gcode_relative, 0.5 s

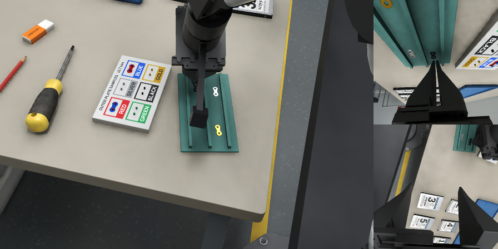R 244 -171 217, 11 21 -97, 93 32 17, 75. L 363 -25 27, 18 -48 -86, 94 34 0, 2. Camera 255 495 548, 14 -62 -77, -95 -29 6

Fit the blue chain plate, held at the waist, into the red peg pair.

T2 G91 G1 X-31.2 Y-4.8 Z2.1 A0.2 B0.2 C-1.0 S13.0
